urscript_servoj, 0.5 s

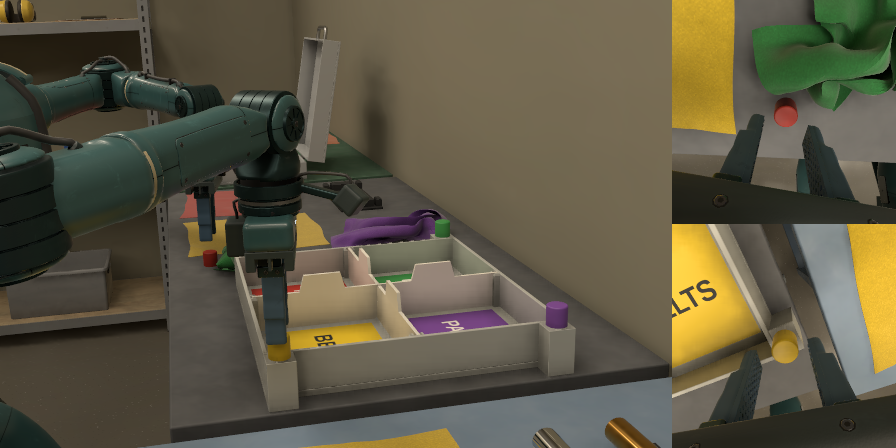R joints 96 65 -90 115 -85 94 -120, 407 -287 93, 0 0 -100, -18 -98 0, 42. L joints 101 64 -101 126 94 -86 52, 359 244 60, -1 0 -100, -18 -98 0, 36. Torso joints 307. Base. Camera 320 -1067 401, 19 95 -25, 98 -20 -4
servoj([1.6747, 1.1377, -1.5649, 1.9996, -1.4904, 1.6420, -2.0986]) # right
rq_move(158) # right
servoj([1.7559, 1.1144, -1.7599, 2.2021, 1.6344, -1.5094, 0.8992]) # left
rq_move(172) # left
set_torso([0.307])
set_base([0.000, 0.000, 0.0000])

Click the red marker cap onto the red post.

servoj([1.7317, 1.1245, -1.5147, 1.9774, -1.4272, 1.7263, -2.0974]) # right
servoj([1.6674, 1.1065, -1.8006, 2.1973, 1.5336, -1.4335, 0.9092]) # left
